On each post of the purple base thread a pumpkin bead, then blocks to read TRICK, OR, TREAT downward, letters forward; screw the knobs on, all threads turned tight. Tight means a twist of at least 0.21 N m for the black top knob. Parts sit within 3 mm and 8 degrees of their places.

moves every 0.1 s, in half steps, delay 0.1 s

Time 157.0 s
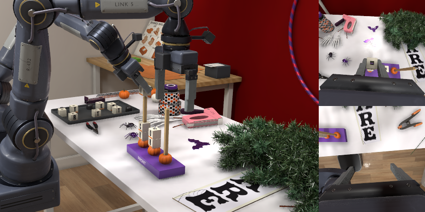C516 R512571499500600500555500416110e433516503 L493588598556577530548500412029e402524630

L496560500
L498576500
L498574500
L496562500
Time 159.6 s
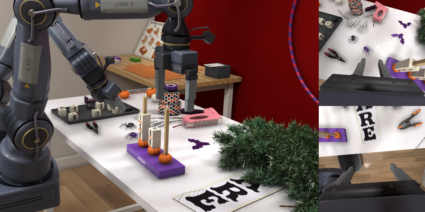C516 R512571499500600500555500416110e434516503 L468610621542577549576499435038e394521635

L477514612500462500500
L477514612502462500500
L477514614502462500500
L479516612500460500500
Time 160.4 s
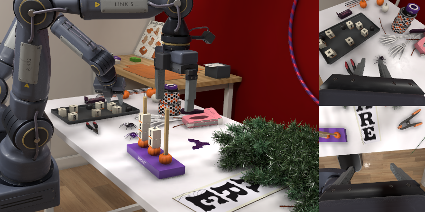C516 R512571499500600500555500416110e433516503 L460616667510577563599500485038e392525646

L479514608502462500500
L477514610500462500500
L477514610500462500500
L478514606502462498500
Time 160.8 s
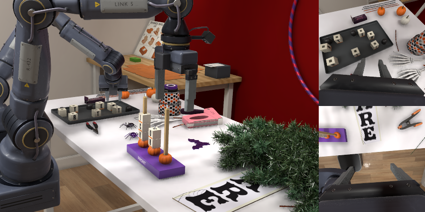C516 R512571499500600500555500416110e433516503 L455620689492577563599500512038e396530652

L478516606502462500500
L478514606500462500500
L478514602500464500500
L481512587502470498500e522552537
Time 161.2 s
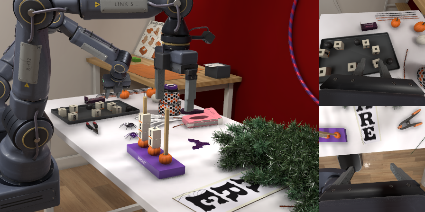C516 R512571499500600500555500416110e433516503 L451623714473577558591501542038e402541660

L486510567502476500500
L489506549500482500500
L496502526500490500500
hold
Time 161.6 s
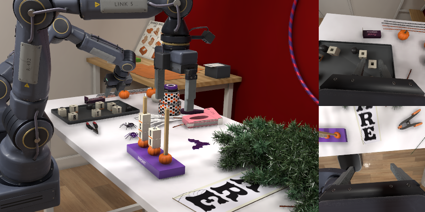C516 R512571500500600500555500416110e433516503 L449625726464577553583501555038e405548665

L498498502
hold
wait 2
L498498498
L500498496
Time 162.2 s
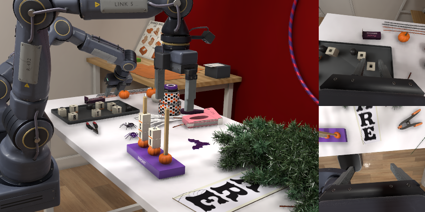C516 R512571499500600500555500416110e433516503 L448626728463577553582500557038e405549665

hold
hold
hold
L498512500
L498526500
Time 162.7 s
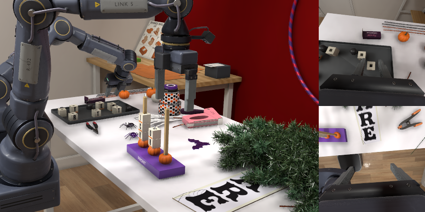C516 R512571499500600500555500416110e433516503 L449626727463577553582500557038e406549665

L496542500
L498546500
L498542500
L500534500
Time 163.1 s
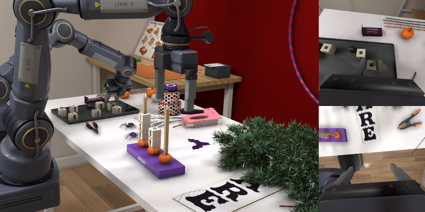C516 R512571499500600500555500416110e433516503 L449634728463577553582501557038e408553666

L498524498
L498518498
hold
hold
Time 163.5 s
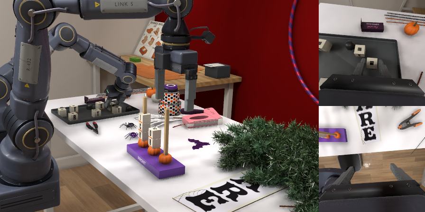C516 R512571499500600500555500416110e433516503 L449639727463577553582500557038e409555667

hold
L498498500
hold
L498498500500500498495
hold
L498498500500498500495
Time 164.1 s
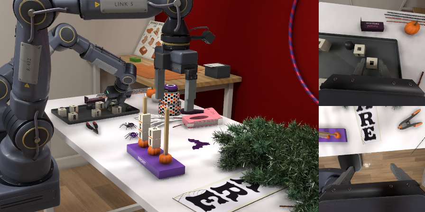C516 R512571499500600500555500416110e433516503 L449639728464577553582500557038e409554667

hold
L498500498500500500495
hold
L498498500500500500495
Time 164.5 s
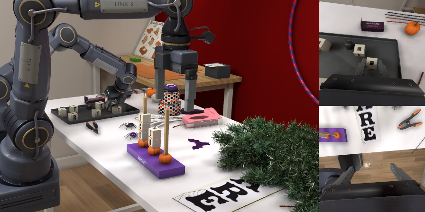C516 R512571499500600500555500416110e433516503 L449639728463577553582500557033e409555667

hold
L498500500500500500495
hold
L498498498500500500495
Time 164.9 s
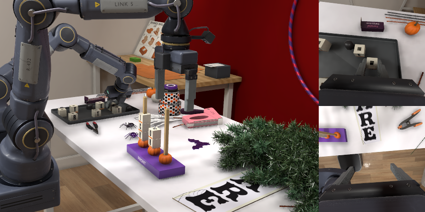C516 R512571499500600500555500416110e433516503 L449639728463577553582500557029e409555667

L498498500500500500504
L498488500
L498470500
L500446496
L502424492500502500500e479466489
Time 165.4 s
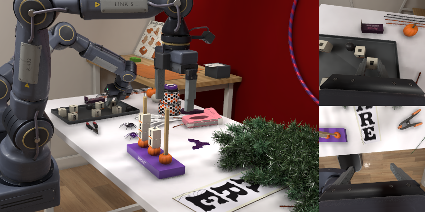C516 R512571499500600500555500416110e433516503 L449634727463577553582500557029e408552666

L506420472500510500500e473454484
L515428443500522500500
L523444418500532500500
L530450404500538500500
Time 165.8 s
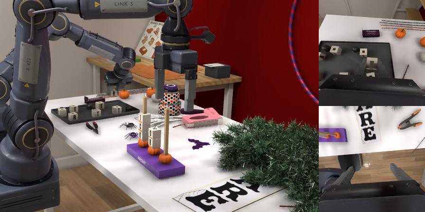C516 R512571500500600500555500416110e433516503 L451621720469577556588500548029e403544663

L530458400500538500500
L530462400500538500500
L532462398500538500500
L530462398500538500500e476468471
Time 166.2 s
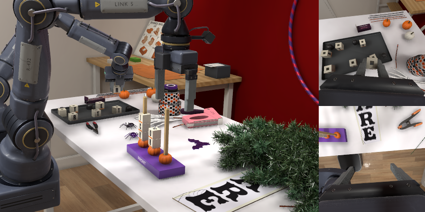C516 R512571499500600500555500416110e433516503 L459611697488576563598500519029e396530652

L530462398500538500500e476474475
L530460398500538500500
L532460396498538500500
L530460396498538500500
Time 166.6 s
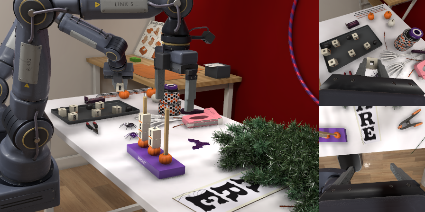C516 R512571499500600500555500416110e433516503 L465604678503576565600500495029e392526648

L530462398500538500500
L532460396500538500500
L530462396500538500500
L530462396500538500500
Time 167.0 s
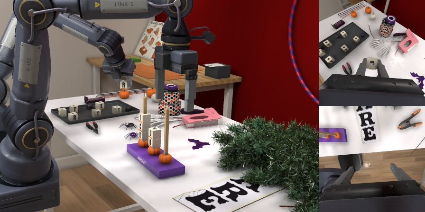C516 R512571499500600500555500416110e433516503 L472595654523576560594500465029e389522641

L530460396500538500500
L530460396500538500500e503496486
L530462396500538500500
L530462396498538500500
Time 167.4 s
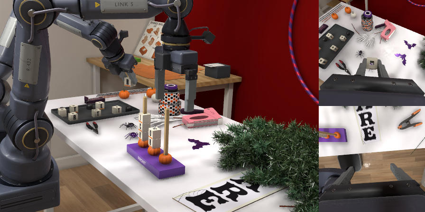C516 R512571499500600500555500416110e433516503 L478589635536576554583500444029e389521638

L531466392498540500500
L536474394500540500500
L538486400500538498500
L540494407500534498500
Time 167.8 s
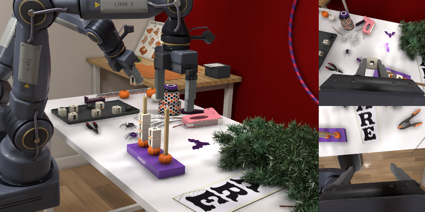C516 R512571499500600500555500416110e433516503 L485583613549577542564501423029e393521633

L535500424500528498500
L527504442500522500500e534514492
L516502467498514500500
L505500488
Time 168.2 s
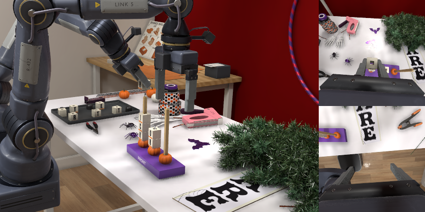C516 R512571499500600500555500416110e433516503 L492583599556577532549501413029e400523630

hold
L496498500
hold
L498506502
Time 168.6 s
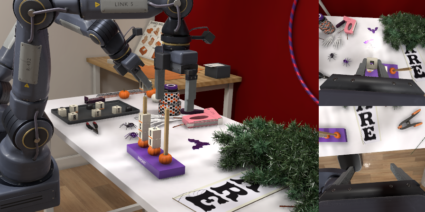C516 R512571499500600500555500416110e433516503 L493583598556577530548500412029e401523630

L496516502
L494524502
L496528500
L496534500
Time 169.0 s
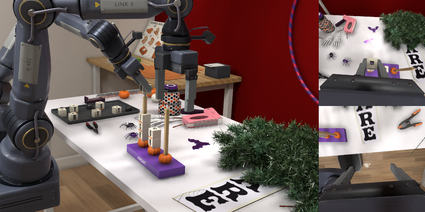C516 R512571499500600500555500416110e433516503 L493587598556577531548500412029e402524630

L496542500
L498550500
L498556500
L498552500
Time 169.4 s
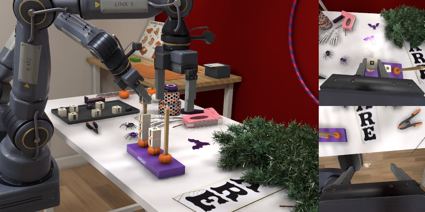C516 R512571499500600500555500416110e433516503 L493596598556577531548500412029e404525629

L498538500
L496520500
hold
hold
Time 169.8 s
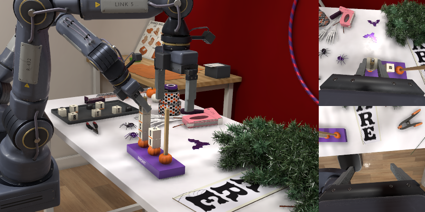C516 R512571499500600500555500416110e433516503 L493603598556577531548500412029e407527629

hold
hold
hold
L496498502
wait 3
L498498500500500500510
L498498500500500500509
hold
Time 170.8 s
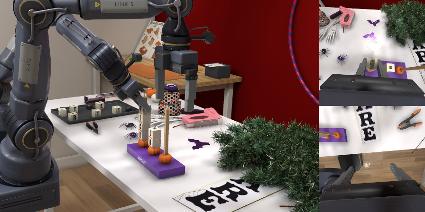C516 R512571499500600500555500416110e433516503 L493603598556577531548500412029e407527629

L496498500
hold
hold
L488496497
L471494488
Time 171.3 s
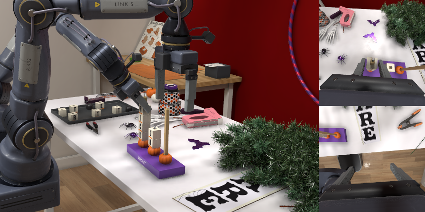C516 R512571499500600500555500416110e433516503 L493603598556577531548500412038e407527629

L449490481500498500500
L425486481500494500500
L418488505500484500500e458478503
L427492545500472500500e461482512
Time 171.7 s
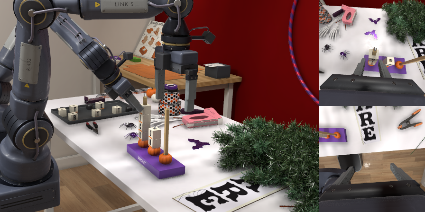C516 R512571499500600500555500416110e433516503 L484602595556577531549500413038e402523628

L445500578500464500500
L455504591500460500500
L464510594500460500500
L472512592500460500500
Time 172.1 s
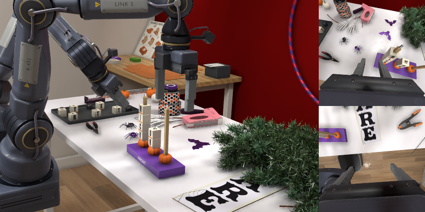C516 R512571499500600500555500416110e434516503 L471601610546577545570499428038e393520631

L478516594500460502500
L482518595500460500500
L484518593500462500500
L484520595500462500500
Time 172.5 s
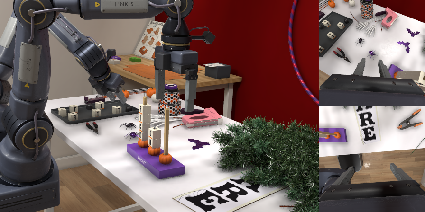C516 R512571499500600500555500416110e434516503 L467605629532577555587499450038e392520635

L486520593500462500500
L486520591502462500500e516516525
L484520593502462500500
L484520593500462500500
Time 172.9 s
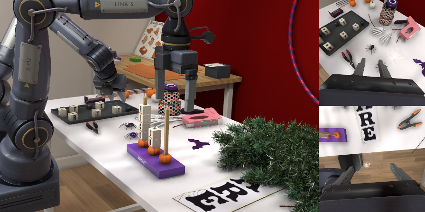C516 R512571499500600500555500416110e433516503 L465609645518577561596500472038e394522638

L486520591500462500500
L486522591500460500500
L486522593500460500500
L484520591500462500500
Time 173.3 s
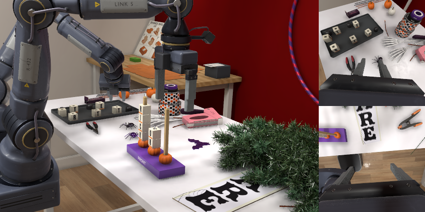C516 R512571499500600500555500416110e433516503 L462613664500577564600500500038e398526643

L483518589502462498500
L485520589502462498500
L485520589500462500500
L485522589500462500500e528544536
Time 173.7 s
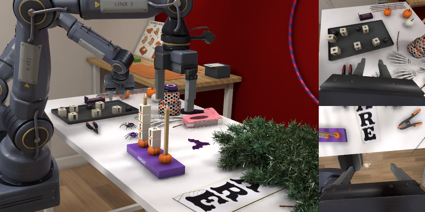C516 R512571499500600500555500416110e433516503 L460618683483577562596500527038e403532648

L485520589500462500500
L485520587502462500500
L487518581502464500500
L488518569500470500500
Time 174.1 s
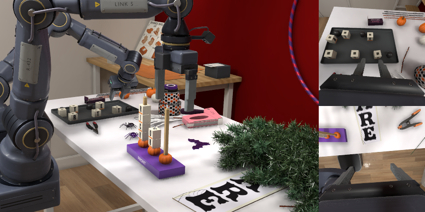C516 R512571499500600500555500416110e433516503 L457622701466577554585500553038e408541655

L491512555500476498500
L492508539502484498500
L495504520502492500500
hold
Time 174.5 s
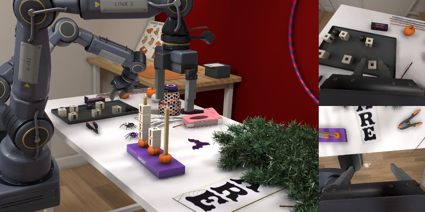C516 R512571499500600500555500416110e433516503 L455625713457577547574500567038e413550659

L498498500500500500500
L498498500
hold
hold
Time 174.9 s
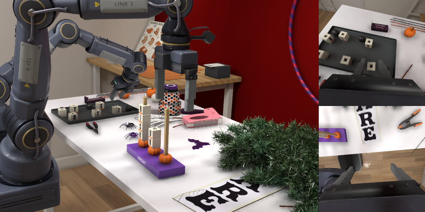C516 R512571499500600500555500416110e433516503 L455625714456577547573500568038e413550659

hold
hold
L500500498
hold
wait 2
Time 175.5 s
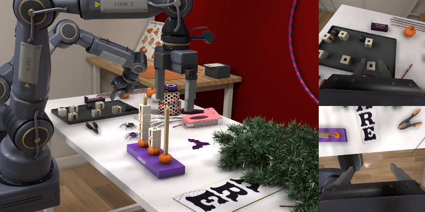C516 R512571499500600500555500416110e433516503 L456626714456577547573500568038e413551659

L498510500
L496526500
L496540500
L496546500
L498542500
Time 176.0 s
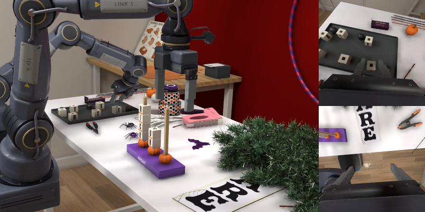C516 R512571499500600500555500416110e433516503 L455630714456577547573500568038e414553660

L498534500
L498524500
L498518500e503516510
L498508500
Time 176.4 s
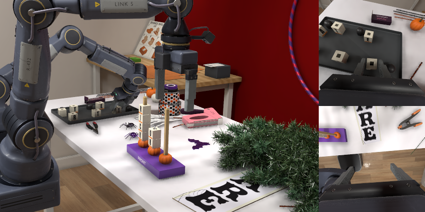C516 R512571499500600500555500416110e433516503 L455638714456576547573500568038e416557661

hold
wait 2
L498500500500500500495
hold
L498500500500500500495
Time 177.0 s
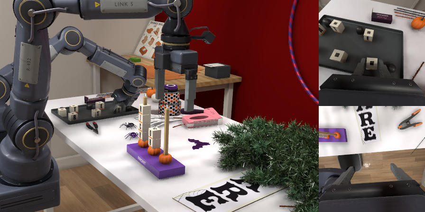C516 R512571499500600500555500416110e433516503 L455639714456577547573500568038e416557662

hold
L498498500500500500495
hold
L498498498500500500495
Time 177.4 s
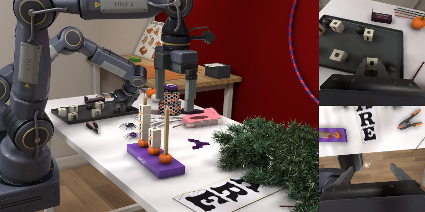C516 R512571499500600500555500416110e433516503 L455639714456576547573500568029e416557662

hold
L498498500500500500495
L498498500500500498504
L496490500
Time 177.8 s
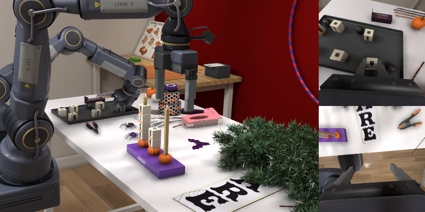C516 R512571499500600500555500416110e433516503 L455639714456576547573500568029e416557662

L496470500
L498444498
L502424492500502500500
L507418476500510502500
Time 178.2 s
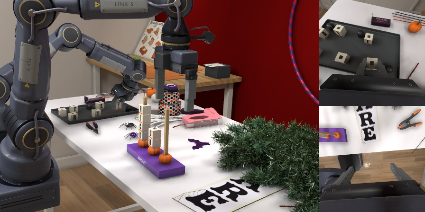C516 R512571499500600500555500416110e433516503 L455632714457577547573499568029e415554661

L513428451500524500500
L518442429500534500500
L519454421500536500500
L521462421500536502500e474456472
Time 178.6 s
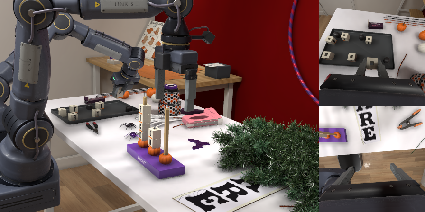C516 R512571499500600500555500416110e433516503 L459618703466577554584499554029e410542655

L523464418500538500500
L523464416500540500500
L521464419500538500500
L523462416498538500500
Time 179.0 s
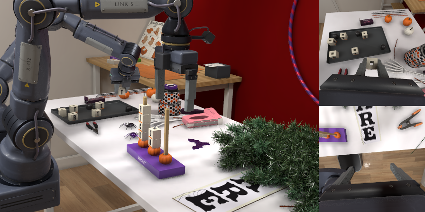C516 R512571499500600500555500416110e433516503 L464611686482576562596500529029e404533649

L523462416498538500500
L523462416500538500500
L523464416500538500500
L523464416500538500500
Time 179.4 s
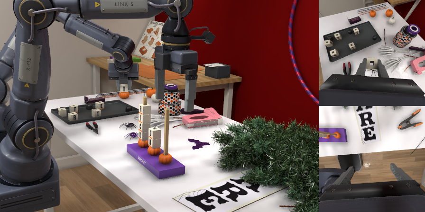C516 R512571499500600500555500416110e433516503 L470602667501576564600500498029e398526641

L523462414500538500500e481486485
L523462412500538500500
L521464417500538500500
L521464415500540500500
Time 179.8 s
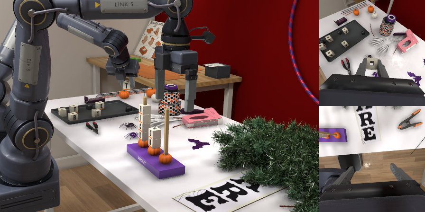C516 R512571499500600500555500416110e433516503 L474596651516576563597500475029e395524639

L521464417498538500500
L523462412498538500500
L523464412500538500500
L523466412500538500500
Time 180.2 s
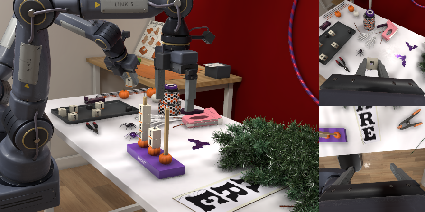C516 R512571499500600500555500416110e433516503 L480588631534577554584500446029e393521634

L523468412500538498500
L527474414500538498500
L531480412500540500500e520506493
L533490418500538500500
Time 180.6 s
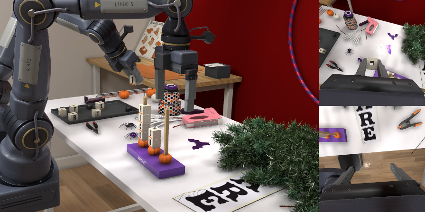C516 R512571499500600500555500416110e433516503 L485583615546576545569500428029e393520632

L535498424498536500500
L530502434498530500500
L521504453500520500500
L512502473500512498500
